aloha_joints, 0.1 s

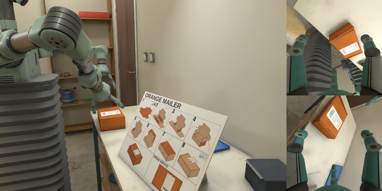R joints 109 48 -138 131 23 -18 119, 438 -93 194, 33 68 -65, 85 9 53, 142, tips 0 -82 146, 71 41 147, -71 41 147. L joints 100 59 -105 111 -101 87 20, 439 264 206, -6 -25 -97, 100 -6 -4, 142, tips 0 82 147, 71 -41 147, -71 -41 147. Torso joints 442. Base. Camera 355 -1090 451, 25 94 -23, 96 -27 -2
[1.738, 1.037, -1.834, 1.934, -1.764, 1.512, 0.342, 1.00, 0.000, 0.082, 0.147, 0.071, -0.041, 0.147, -0.071, -0.041, 0.147, 1.897, 0.842, -2.409, 2.284, 0.396, -0.316, 2.085, 1.00, 0.000, -0.082, 0.146, 0.071, 0.041, 0.147, -0.071, 0.041, 0.147, 0.442, 0.000, 0.000, 0.000]

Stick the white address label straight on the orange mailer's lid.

done
